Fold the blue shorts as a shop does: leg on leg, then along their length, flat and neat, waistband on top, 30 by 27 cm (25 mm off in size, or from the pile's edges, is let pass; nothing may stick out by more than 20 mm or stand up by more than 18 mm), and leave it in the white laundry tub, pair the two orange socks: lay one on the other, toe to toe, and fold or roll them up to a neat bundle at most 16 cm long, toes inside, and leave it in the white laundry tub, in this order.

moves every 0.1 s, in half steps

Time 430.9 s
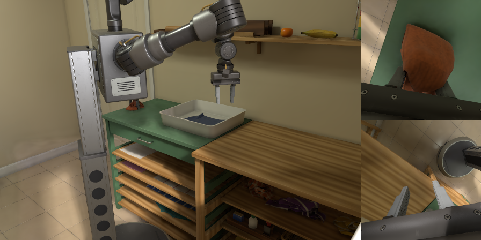C519 R542595568500600500401500488048e536506510 L409674816506599512586501450046e394597743

hold
L500500500500500500497
hold
hold
hold
L499500497498500499497
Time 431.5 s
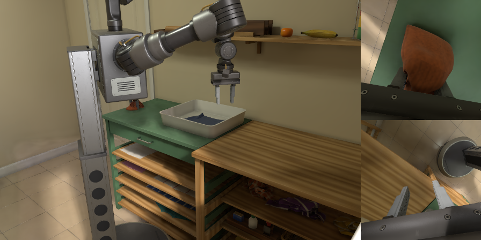C519 R542595568500600500401500488048e536506510 L409674816506599512586501450041e394597743

hold
L500500500500500500497
L500500500
L501500498500500500497
hold
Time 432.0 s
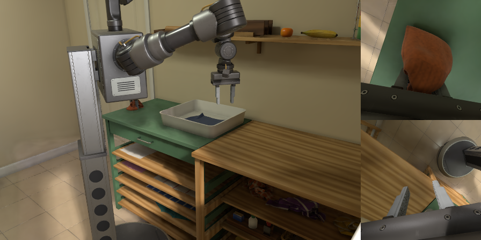C519 R542595568500600500401500488048e536506510 L409674815507599512586500450036e394596743

L500500500
hold
L500500500500500500497
hold
L501500498500500500497
hold
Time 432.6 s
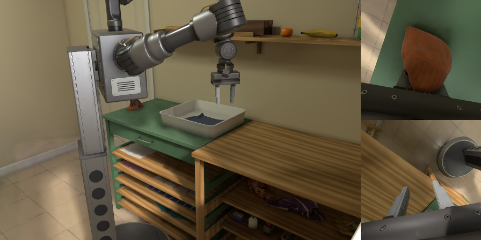C519 R542595568500600500401500488048e536506510 L410674815507599512586500449032e394596743

L500500500500500500497
hold
L500500500
hold
L500500500500500500497
hold
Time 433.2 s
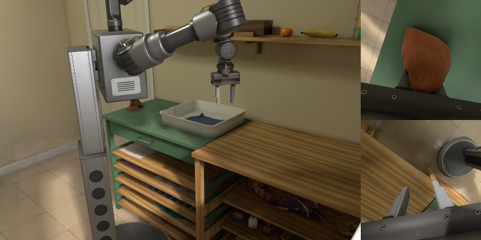C519 R542595568500600500401500488048e536506510 L410674815506599512586500449028e394596743

L500500500500500500497
hold
L501500498500500500497
hold
hold
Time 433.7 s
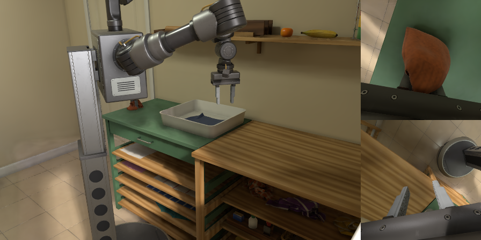C519 R542595568500600500401500488048e536506510 L410674815506599512586501449023e394597743

L500502500500500500497
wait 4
L500500500
hold
L500498500
hold
hold
L500498500
L500494500
L501490498e500506496
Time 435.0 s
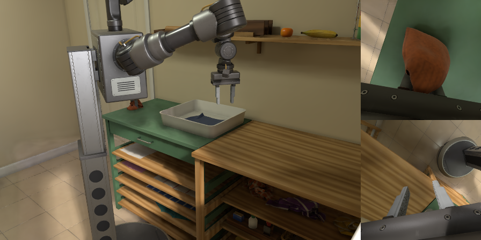C519 R542595568500600500401500488048e536506510 L410674815506599512586501449023e394596743

L501486498e500506496
L501484498500500500497
L503478499
L501478498
L501476498
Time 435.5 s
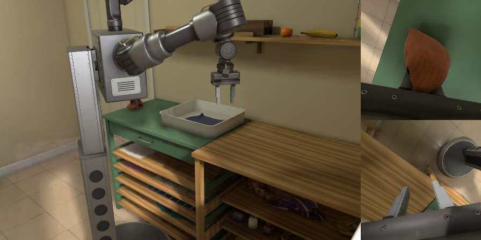C519 R542595568500600500401500488048e536506510 L410670815506599512586501449021e394597743

L503476499
L503478499
L503480499
L502484497
L502488497
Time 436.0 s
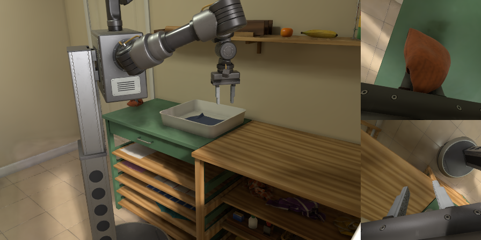C519 R542595568500600500401500488048e536506510 L411664815506599512586501449021e393596743

L501492498
hold
hold
hold
hold
L500500500
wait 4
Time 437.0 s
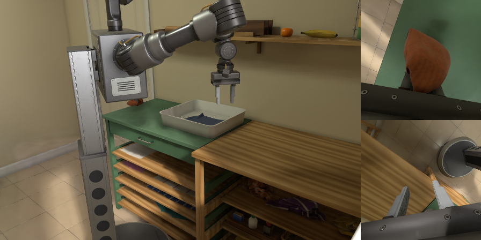C519 R542595568500600500401500488048e536506510 L411663815506599512586501449021e394596743

L507488500
L515476498501500498500
L522466499
L525466497501502498500e522500507
L528464496e529500506
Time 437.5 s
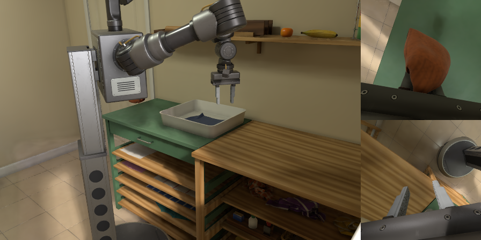C519 R542595568500600500401500488048e536506510 L415657814507599513586500449021e396596744

L531466496e545510500
L535470496501502498500e564520493
L538476493e574528487
L541480490500502500500e574524487
L544480490e571516488
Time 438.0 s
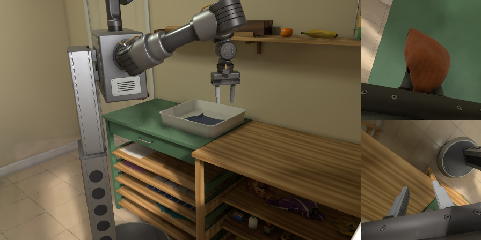C519 R542595568500600500401500488048e536506510 L423651813508599513585500448021e411600743

L550482489502502501500e568514486
L553482486e567514483
L557484484e568516479
L561484482500502500500e565516475
L565486479501504498500e561518470
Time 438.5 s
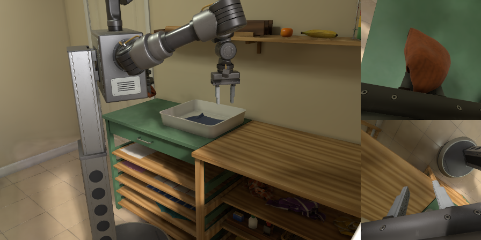C519 R542595568500600500401500488048e536506510 L436647810508599514585500447021e428604738

L568486479e555518468
L567488476500502500500e549514471
L567490476500502500500e545512474
L568492474500504500500e541512472
L567496471e539510472
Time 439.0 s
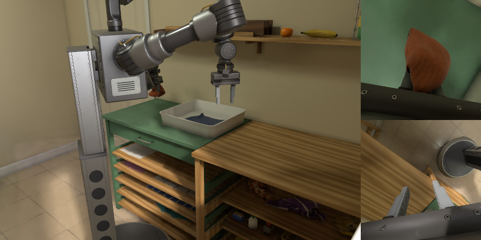C519 R542595568500600500401500488048e536506510 L455644803509599514583500444021e440607730

L568496470500504500500
L567496469
L566498466501504498500
L566498466
L568498467500504500500
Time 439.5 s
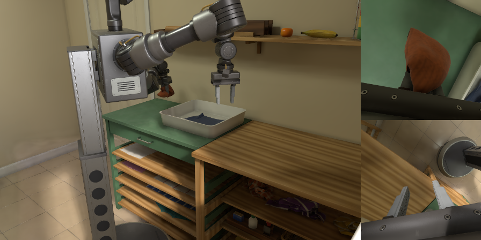C519 R543595568500600500401500488048e536506510 L470643796510598514582500442021e449609724

L566498466500504500500
L566498463
L567500461500504500500
L566498459
L564498458498504499500
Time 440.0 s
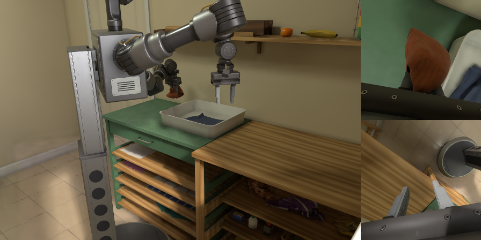C519 R543595568500600500401500488048e536506510 L488643785510599514580501440021e455610718

L560498457
L556500455500504500500
L554502451500504500500
L552502450500504500500
L552502450
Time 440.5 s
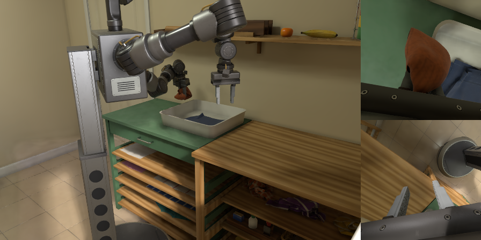C519 R543595568500600500401500488048e536506510 L502643774510599513578500437021e461610711

L551502449500504500500
L551504449
L551506449498504499500
L549508453498502499497
L547508454498502499500
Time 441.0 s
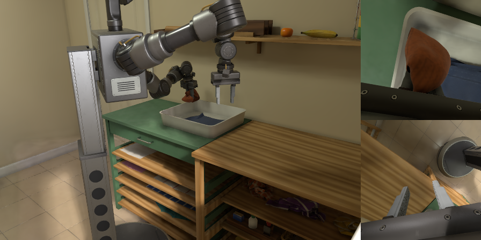C519 R543595568500600500401500488048e536506510 L514644761511599513576500435020e465611704

L544508457499502502500
L542508460499504502500
L539510461
L535512463
L531516465498502499500
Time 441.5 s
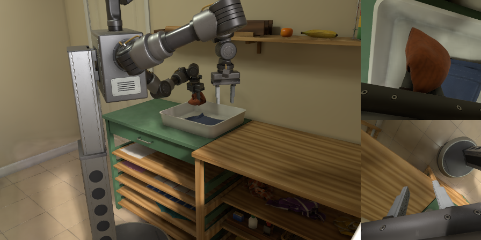C519 R543595568500600500401500488048e536506510 L523647752510599512575500434020e467611701

L529518469
L527522472499502502500
L524526473499502502500
L520530475
L519532477
